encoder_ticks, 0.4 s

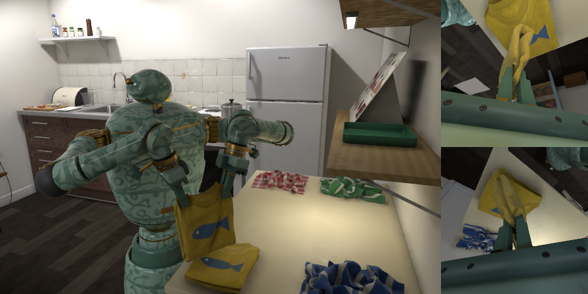R joints 100 29 -67 100 135 -116 23, 506 -61 1000, 0 31 -95, -100 3 0, 8. L joints 106 31 -75 99 136 -108 13, 514 65 1001, 0 -31 -95, 100 -2 1, 9. Torso joints 219. Base. Camera 1287 -348 1392, -85 45 -27, 47 88 -2
3188,2375,1290,3191,3587,723,2309,8,3256,2397,1199,3170,3593,816,2200,9,219,0,0,2048

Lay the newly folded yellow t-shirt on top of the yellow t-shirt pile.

3209,2391,1260,3239,3498,774,2459,4,3229,2341,1234,3043,3591,763,2007,5,219,0,0,2048
